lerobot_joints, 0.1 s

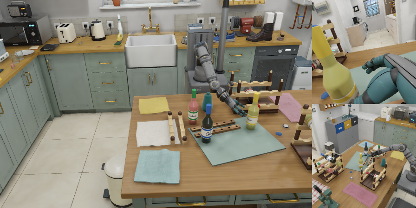R joints 20 48 27 81 84 23 -49, 677 131 126, 18 85 -50, 98 -21 0, 76, tips 13 -5 104, 20 84 105, 5 84 106. Torso joints 579. Base. Camera 1898 -340 908, -86 -2 -51, 0 100 -4
{"j1.pos": 20.4, "j2.pos": 47.6, "j3.pos": 27.5, "j4.pos": 81.5, "j5.pos": 83.5, "j6.pos": 23.4, "j7.pos": -48.5, "grip.pos": 94, "thumb_x.pos": 12.7, "thumb_y.pos": -5.1, "thumb_z.pos": 104.4, "index_x.pos": 19.7, "index_y.pos": 83.7, "index_z.pos": 105.4, "middle_x.pos": 5.4, "middle_y.pos": 83.6, "middle_z.pos": 105.6, "t1.pos": 579.4, "forward.pos": 0.0, "left.pos": 0.0, "turn_left.pos": 0.0}

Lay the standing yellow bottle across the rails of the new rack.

{"j1.pos": 20.3, "j2.pos": 48.2, "j3.pos": 28.1, "j4.pos": 81.3, "j5.pos": 84.7, "j6.pos": 22.8, "j7.pos": -50.1, "grip.pos": 95, "thumb_x.pos": 13.0, "thumb_y.pos": -5.3, "thumb_z.pos": 104.2, "index_x.pos": 19.6, "index_y.pos": 83.8, "index_z.pos": 105.4, "middle_x.pos": 5.7, "middle_y.pos": 84.1, "middle_z.pos": 104.9, "t1.pos": 579.4, "forward.pos": 0.0, "left.pos": -0.1, "turn_left.pos": 0.0}
